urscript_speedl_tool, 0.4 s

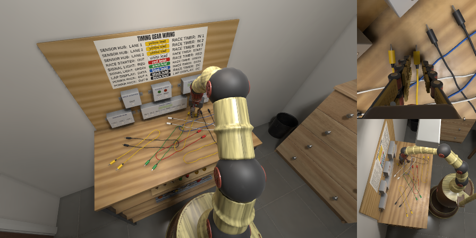R 122 744 709, 5 98 17, 96 0 -30, 22. Base. Head -22 48. Camera 776, 0 74 67, 100 0 0

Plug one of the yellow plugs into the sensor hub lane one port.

speedl(in_tool([-0.005, 0.002, 0.020, 0.00, 0.00, 0.00]), a=5)
rq_move(212)
set_base([0.000, 0.000, 0.000])
set_head([0.00, 0.00])
